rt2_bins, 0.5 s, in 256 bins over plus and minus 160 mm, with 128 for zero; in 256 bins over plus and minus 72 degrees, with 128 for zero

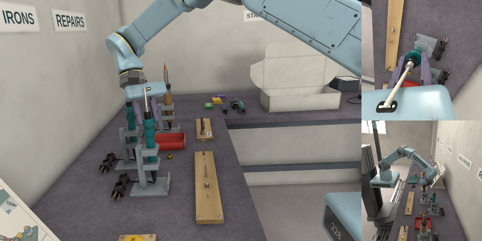R 551 -299 198, -19 37 -91, 89 46 0, 31. Base. Camera 411 347 404, 6 -95 -31, -100 -4 -7

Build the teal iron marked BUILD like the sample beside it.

0 127 118 128 128 128 46 159 128 128 128
